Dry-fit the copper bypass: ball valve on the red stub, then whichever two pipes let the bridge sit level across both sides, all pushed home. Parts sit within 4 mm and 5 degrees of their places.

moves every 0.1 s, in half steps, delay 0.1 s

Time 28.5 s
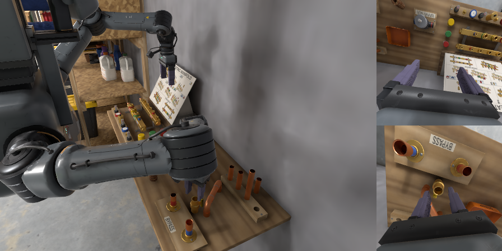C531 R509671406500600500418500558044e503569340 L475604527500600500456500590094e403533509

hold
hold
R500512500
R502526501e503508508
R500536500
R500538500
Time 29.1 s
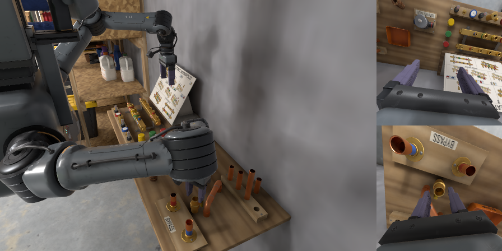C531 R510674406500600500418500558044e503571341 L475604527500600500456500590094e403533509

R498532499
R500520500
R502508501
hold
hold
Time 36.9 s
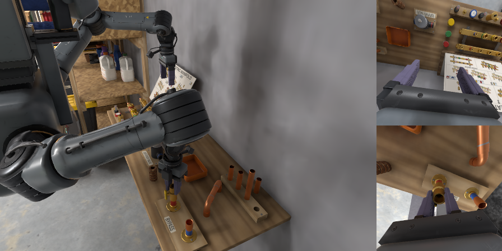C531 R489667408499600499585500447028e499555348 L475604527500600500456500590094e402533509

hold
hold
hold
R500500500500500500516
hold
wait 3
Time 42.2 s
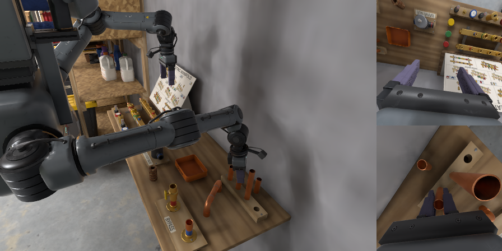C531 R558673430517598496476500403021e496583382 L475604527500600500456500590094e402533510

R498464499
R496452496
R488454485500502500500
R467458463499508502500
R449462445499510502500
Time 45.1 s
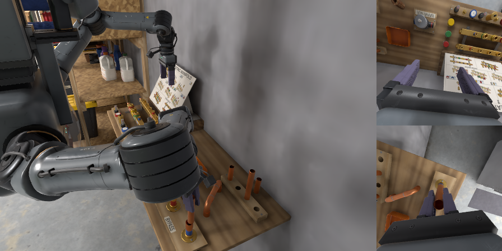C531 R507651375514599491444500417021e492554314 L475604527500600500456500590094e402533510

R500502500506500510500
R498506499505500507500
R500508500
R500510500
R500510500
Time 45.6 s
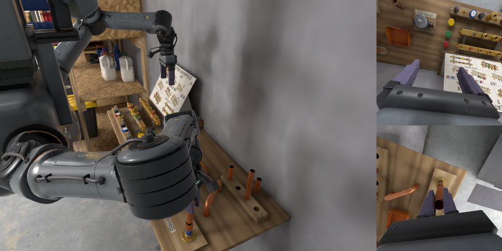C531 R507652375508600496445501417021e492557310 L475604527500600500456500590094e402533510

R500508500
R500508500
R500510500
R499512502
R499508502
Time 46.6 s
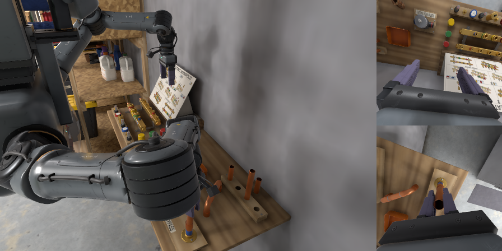C531 R507656375508600495444501417021e493559311 L476604527500600500456500590094e402533510

hold
hold
hold
hold
R500500500502500501522
hold
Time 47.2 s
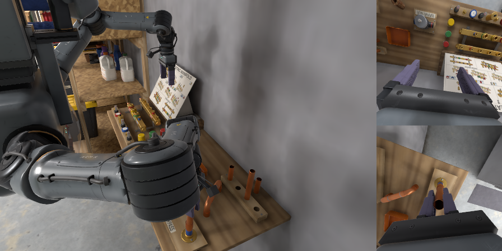C531 R507656375508600496444501417021e493559311 L475604527500600500456500590094e402533510

hold
hold
hold
hold
hold
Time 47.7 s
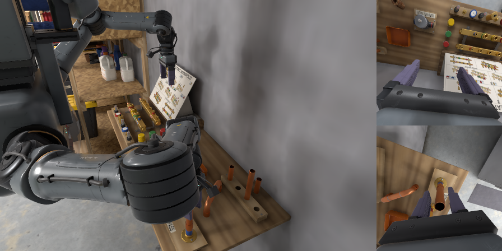C531 R507656375508600496444501417043e493559310 L475604527500600500456500590094e402533509

hold
hold
R499480502
R499460502
R499452502498500499500
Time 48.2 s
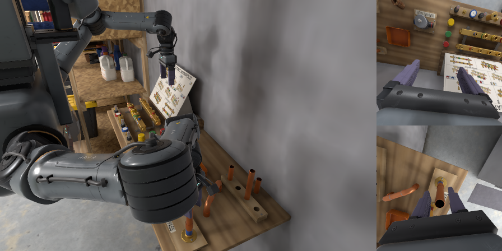C531 R507653375508600496444502417043e492559310 L475604527500600500456500590094e402533510

R504450506498498499500
R526456524495494493500
R552464544491488487500e509458567
R569472559488484483500e505444592
R578476564488482478500e502450602
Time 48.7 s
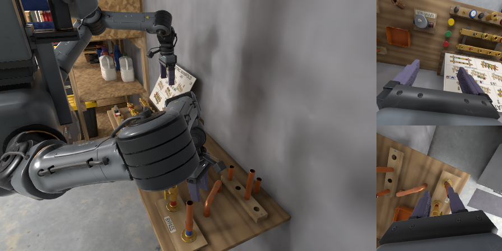C531 R514641382515599492450501413043e492551317 L475604527500600500456500590094e402533510

R580480567488480476500e502468598
R582482568488478474500e502482593
R581484570489478472500
R583486571490478470500
R583488571491478469500
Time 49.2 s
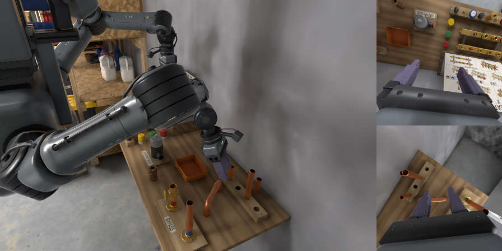C531 R537636401540591487468500405043e492543343 L475604527500600500456500590094e402533509

R583492571493478470500
R584496574494478472500
R582498573496480473500e510540555
R580506572497482474500e519558543
R578518568498484477500e519568541
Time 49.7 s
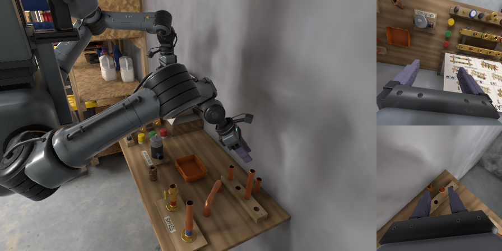C531 R559634421564576491487500401043e493548363 L475604527500600500456500590094e402533509

R563536557500490487500e516568539
R544556538501496494500e515572532
R524578519e515574519
R507596504
R501594498
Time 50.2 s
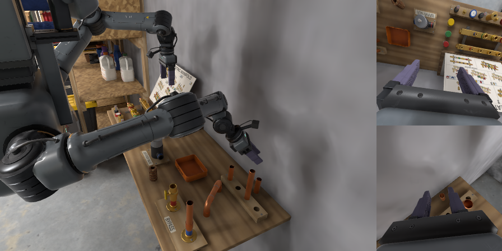C531 R572649432571571495493500400043e498567373 L475604527500600500456500590094e402533509

R500584500
R500574500e506558501
R498562499
R501546498
R502530501
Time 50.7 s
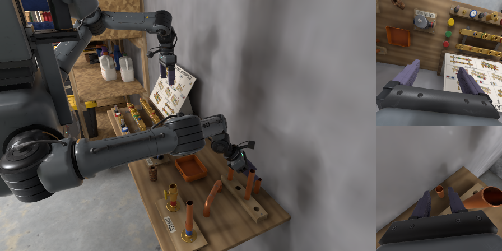C531 R572670432571570495493500400043e499584375 L475604527500600500456500590094e402533509

R500516500
R498504499
hold
hold
R509510500
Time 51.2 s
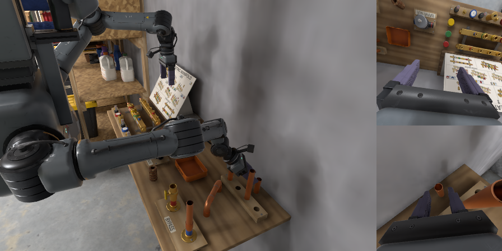C531 R572672432571570495493500400043e499585375 L475604527500600500456500590094e402533509

R521520499
R525528499
R528528498
R523522498e497532501
R516514499
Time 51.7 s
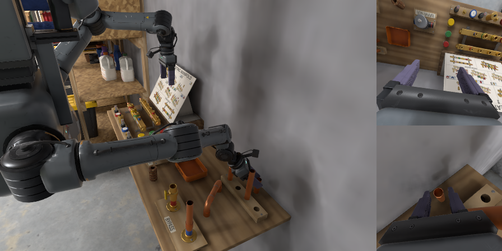C531 R578678432571571495493500400043e498591378 L475604527500600500456500590094e402533509

R508508497
hold
hold
R502498501500500500460
R500500500500500500460
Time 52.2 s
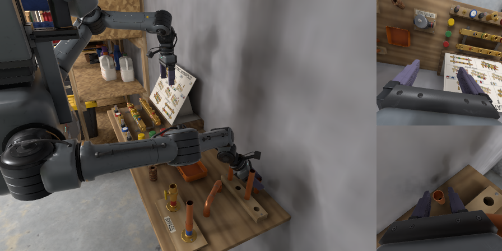C531 R579679431571571495493500400043e498594378 L475604527500600500456500590094e402532510

R500500500500500500460
R500500500500500500460
R500500500500500500473
hold
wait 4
R500480500
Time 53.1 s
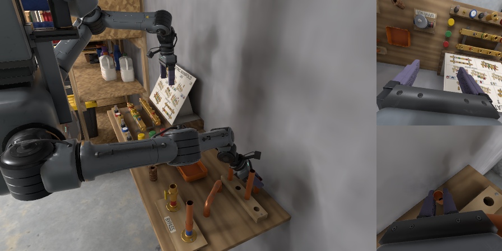C531 R579679431571571495493500400021e498594378 L475604527500600500456500590094e402532510

R500458500
R502440501
R500432500
R500416500
R498404499500498500500
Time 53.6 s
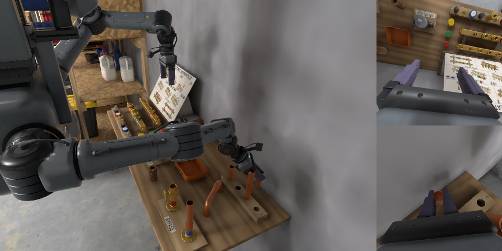C531 R579668432571570496494500400021e499586375 L475604527500600500456500590094e402532510

R479410496500480500500
R457426492499462502500
R432448484499448502500e509430379
R414464484500438500500e501446364
R405478479500434500500e494468360
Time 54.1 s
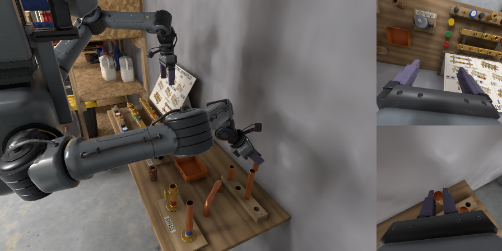C531 R570646430570570513519500402021e502568355 L475604527500600500456500590094e402533510

R406484482501434503500
R406490482501434503500
R408492483500434500500
R408494483500434500500
R409496481502434501500e472532405
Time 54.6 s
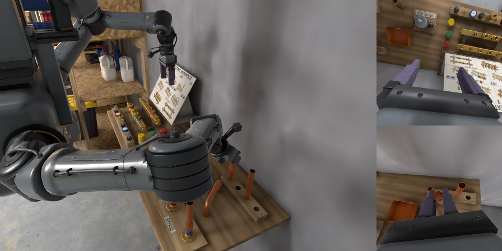C531 R545641425549571550572499431021e498564320 L475604527500600500456500590094e402533510

R406498477502432501500e472536418
R403500475500432500500e472522436
R401502475500434500500
R396504470501434503500
R391506467501436503500
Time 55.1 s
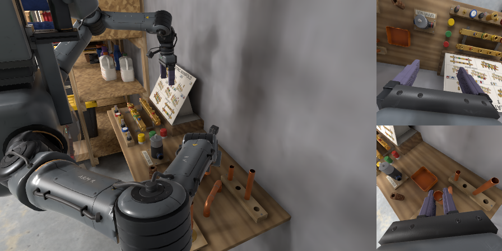C531 R518640419511571570599499486021e490570300 L475604527500600500456500590094e402533510

R390510465500442500500
R402516468500462500500
R421518474499482502500
R451524482
R479524492
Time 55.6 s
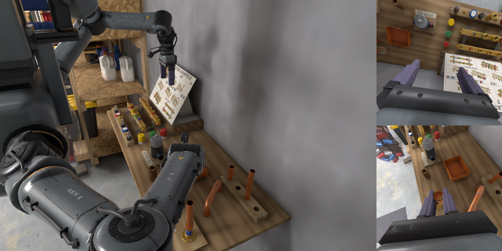C531 R491643410481571568596499527021e485575291 L475604527500600500456500590094e402533509

R494514499
R498506499
hold
hold
hold
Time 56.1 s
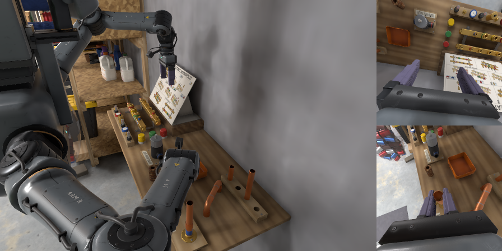C531 R489647409481571568596500528021e485576291 L475604527500600500456500590094e402533509

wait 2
R499500502
R500502504
R499506506
R499508506
R499508506
R498508504
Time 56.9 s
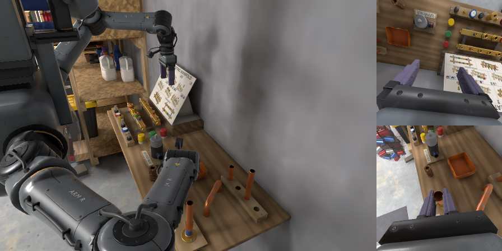C531 R488648410481571568596500528021e486576292 L475604527500600500456500590094e402533509

R500508500
R501510498
R500510500
R500508500
R500508500
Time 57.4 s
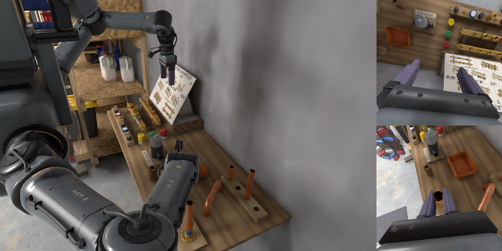C531 R488650411481571568596500528021e487577293 L475604527500600500456500590094e402533509

R500510500
R500510500
R500508500
R500508500
R500508500
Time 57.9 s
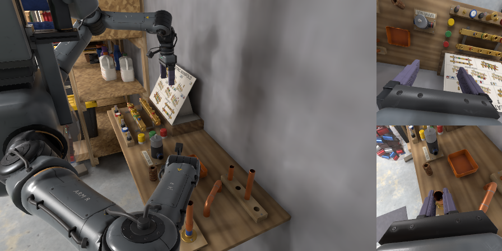C531 R488653411481571568596500528021e487578293 L475604527500600500456500590094e402533509

R500508500
R500510500
R500512500500500500500
R500500500
hold
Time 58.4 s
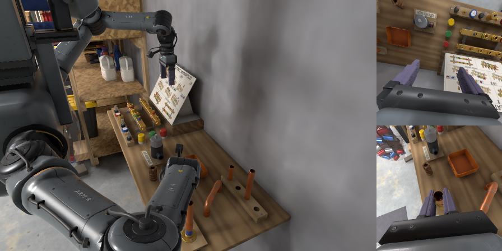C531 R488654411480570568596500528021e487578293 L475604527500600500456500590094e402533510

hold
hold
hold
hold
R500500500500500500523
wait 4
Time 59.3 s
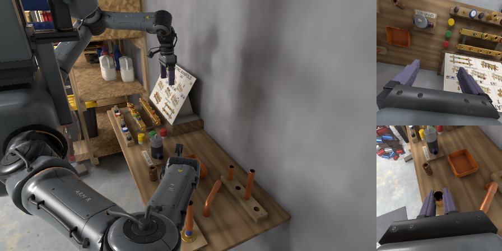C531 R488654411480571568596500528022e487578293 L475604527500600500456500590094e402533509

hold
hold
hold
R505486487
R509470473e475512469
R512458472494506499500
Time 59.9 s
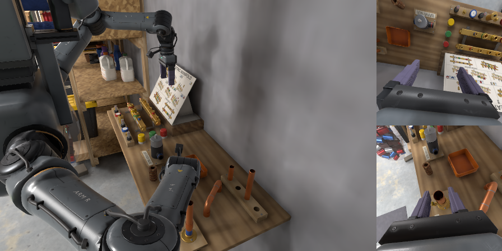C531 R489653410480571568596500528044e486578292 L475604527500600500456500590094e402533509

R517454480487512498500
R538460495479520494500
R557480507470526494500
R571512518462534496500
R578540524456540498500e561444618
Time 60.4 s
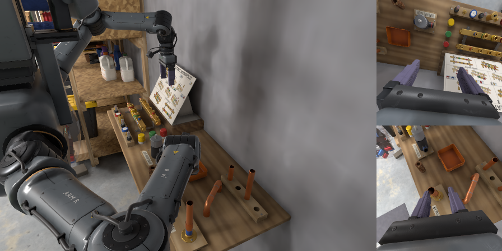C531 R497643406492581558599500514044e486574293 L475604527500600500456500590094e402533509

R573556524453542501500
R570562522453542503500
R567568523453542508500
R564570524456540511500
R554566525466532510500
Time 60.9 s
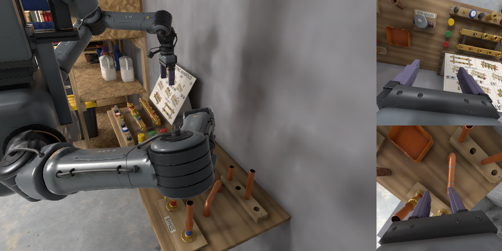C531 R517657412504598519597501474044e501564330 L475604527500600500456500590094e402533509

R545558523477522506500
R534544517487510503500
R521528511
R511514505
hold
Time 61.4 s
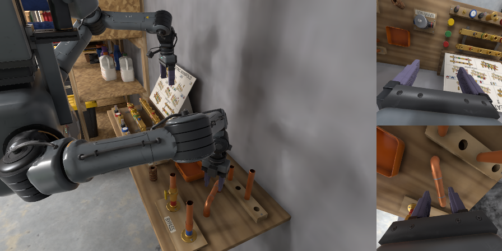C531 R528671417500600500591500458044e503571354 L475604527500600500456500590094e402533510

hold
hold
R500516500
R500532500
R500542500
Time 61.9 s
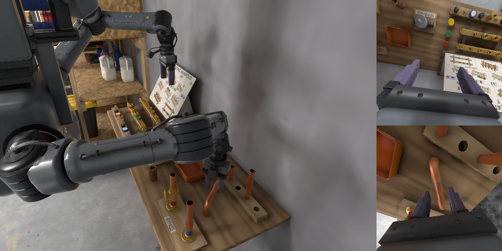C531 R529674417500600500591500458044e503572355 L475604527500600500456500590094e402533510

R502544501
R500538500
R498526499
R500512500
hold
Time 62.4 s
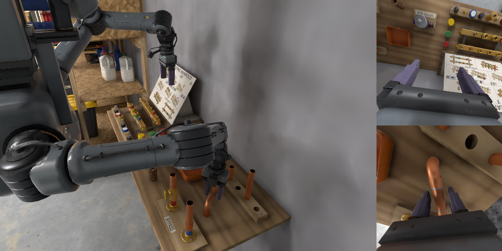C531 R529683417500600500591500458044e504578357 L475604527500600500456500590094e402533510

hold
R500500500500502500460
R500500500500502500460
R500500500500500500460
R501500498500500500460
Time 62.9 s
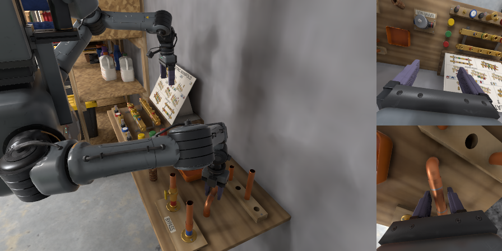C531 R529683417500600500590500457033e504579357 L475604527500600500456500590094e402533510

hold
hold
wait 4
R500480500e498484499
R500458500500498500500e496468494
R496432498500486500500e495452484
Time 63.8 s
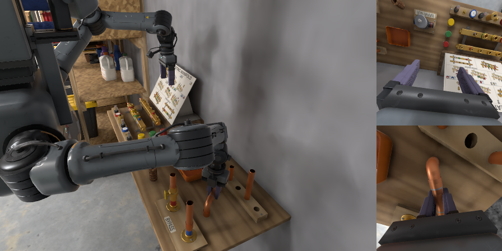C531 R529682417500600500590500457021e504577357 L475604527500600500456500590094e402533510

R488416492500472500500e492442476
R479408485500462500500e489434465
R468408475499454502500
R458412468499450502500
R450418461499448502500
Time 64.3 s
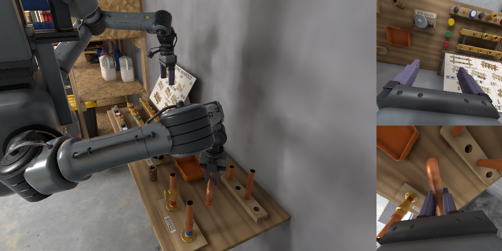C531 R524660414500600500599500484021e501561349 L475604527500600500456500590094e402533510

R442424455499448502500
R439430451500450500500
R434438449500454500500
R432446448499460502500e470464440
R439460451499472502500
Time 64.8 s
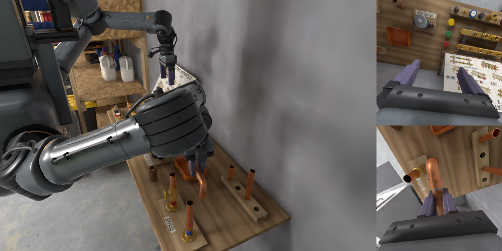C531 R508639401501600501595499532021e494548331 L475604527500600500456500590094e402533510

R449478459499486502500
R466500474
R485516490
R496514498
hold
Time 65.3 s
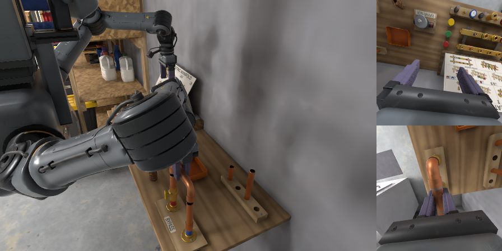C531 R497635392500600500590500544021e491546321 L475604527500600500456500590094e402533510

hold
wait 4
R500500500
R499504502
R499506502498500499500
R499508502
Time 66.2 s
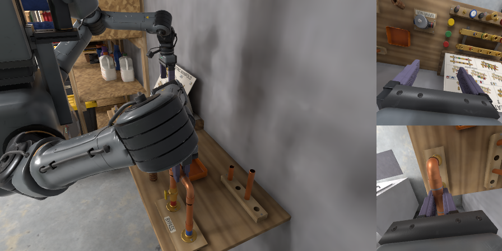C531 R497637393500600500590500544021e491546321 L475604527500600500456500590094e402533510

R500508500
R500508500
R500508500
R500508500
R500508500
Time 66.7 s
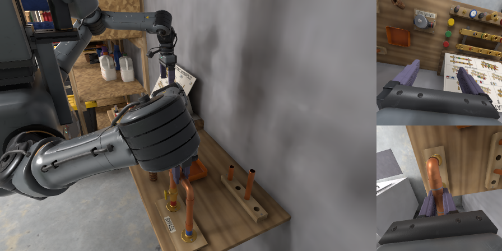C531 R497639393500600499590500544021e492547323 L475604527500600500456500590094e402533510

R500508500
R500508500
R500508500
R500508500
R500508500
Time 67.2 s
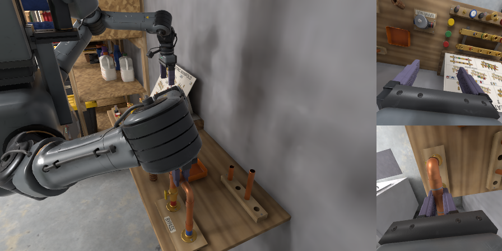C531 R497642393500600499590500544021e493548323 L475604527500600500456500590094e402533510

R500508500
R500508500
R500508500
R500510500
R500500500500500500500
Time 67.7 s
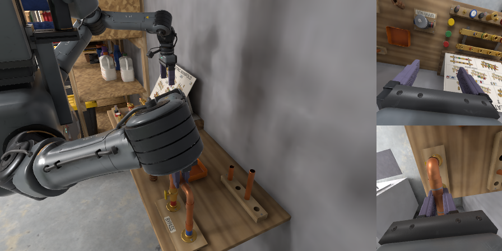C531 R497643393500600500590500544021e493550323 L475604527500600500456500590094e402533510

hold
hold
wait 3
R500500500500500500523
hold
hold
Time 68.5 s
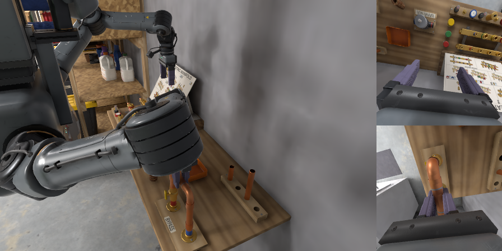C531 R497643393500600500590500544021e493550323 L475604527500600500456500590094e402533510

hold
hold
hold
R500496500
R500480500
R500460500
